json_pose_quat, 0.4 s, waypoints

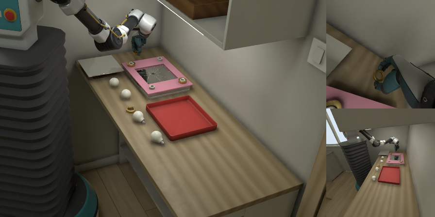R 550 -364 58, 0 0 -100, 86 50 0, 39, tips 15 23 123, 23 77 125, 6 78 125, -9 40 63, -21 40 57. Base. Camera -1415 -756 1033, 83 10 -55, 16 -99 6
{"arm": {"position": [0.550, -0.364, 0.058], "rotation": [0.002, 0.499, 0.867, -0.002], "gripper": 0.039, "thumb": [0.015, 0.023, 0.123], "index": [0.023, 0.077, 0.125], "middle": [0.006, 0.078, 0.125], "ring": [-0.009, 0.040, 0.063], "little": [-0.021, 0.040, 0.057]}, "base": [0.000, 0.000, 0.000]}

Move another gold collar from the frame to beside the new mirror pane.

{"arm": {"position": [0.451, -0.362, 0.082], "rotation": [-0.001, 0.499, 0.867, -0.001], "gripper": 0.050, "thumb": [0.015, 0.014, 0.124], "index": [0.024, 0.081, 0.126], "middle": [0.006, 0.082, 0.125], "ring": [-0.009, 0.040, 0.065], "little": [-0.021, 0.040, 0.059]}}
